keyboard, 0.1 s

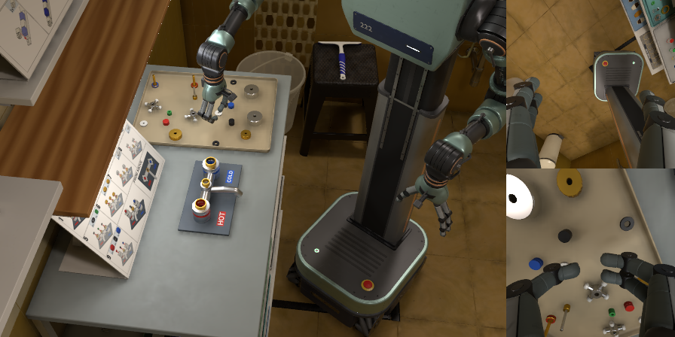R -125 1334 1361, 0 100 0, -58 0 -81, 23, tips 0 -21 129, 12 19 130, -12 20 131. L 452 1322 964, -1 100 2, -72 -2 70, 126, tips 0 75 145, 12 -74 147, -12 -74 147. Base. Camera 2244, 0 76 65, 100 1 0

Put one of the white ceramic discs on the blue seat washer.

R> d1 f5 w16 q5
